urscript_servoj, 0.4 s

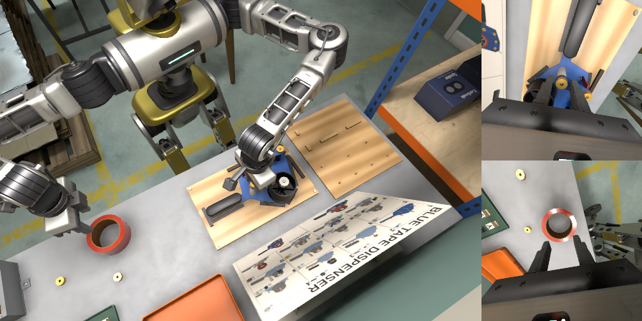R joints 112 102 -96 129 -84 105 -45, 264 -406 1005, 0 0 -100, -96 29 0, 44. L joints 97 12 -100 91 98 -81 163, 421 -15 942, -1 -2 -100, -100 8 1, 33. Torso joints 401. Base. Camera 653 -209 1659, -38 26 -89, 61 79 -3
servoj([1.9584, 1.7886, -1.6768, 2.2549, -1.4621, 1.8336, -0.7937]) # right
rq_move(153) # right
servoj([1.6957, 0.2054, -1.7378, 1.5853, 1.7036, -1.4110, 2.8516]) # left
rq_move(179) # left
set_torso([0.401])
set_base([0.000, 0.000, 0.0000])

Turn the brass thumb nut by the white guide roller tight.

servoj([1.9599, 1.7879, -1.6744, 2.2540, -1.4597, 1.8366, -0.7934]) # right
servoj([1.6926, 0.2073, -1.7299, 1.5832, 1.7050, -1.4163, 2.4186]) # left
rq_move(219) # left
set_base([0.000, 0.000, -0.0002])
